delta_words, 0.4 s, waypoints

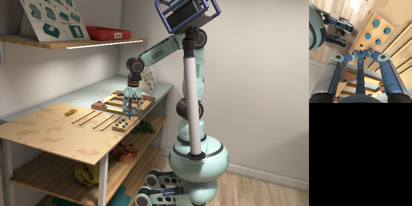R -73 458 1204, 0 100 -1, -96 0 29, 11, tips 0 -12 147, 12 7 147, -13 7 146. Base. Camera 534, 4 31 95, 99 -12 0

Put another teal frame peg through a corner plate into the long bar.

R right 11 up 10 away 151 tipaway 0 close 11t500504498i495497497m504498498 B500500500
